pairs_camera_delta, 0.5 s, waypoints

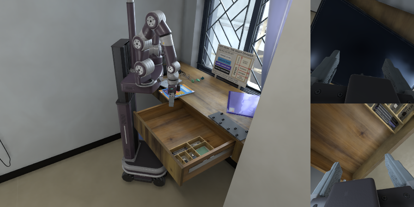R 108 -20 1209, 1 85 53, -17 53 -83, 94. L 44 -440 2031, -14 72 68, 80 -32 51, 94. Base. Camera 1696, -1 -84 -54

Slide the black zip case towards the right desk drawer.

R: position x=+0 y=+0 z=+0 rotation rx=+0.0 ry=-0.1 rz=+0.1 | L: position x=+57 y=+4 z=-10 rotation rx=-11.2 ry=+3.2 rz=-8.5 grip=+1 | base forward=+0 left=+0 turn_left=+0.0
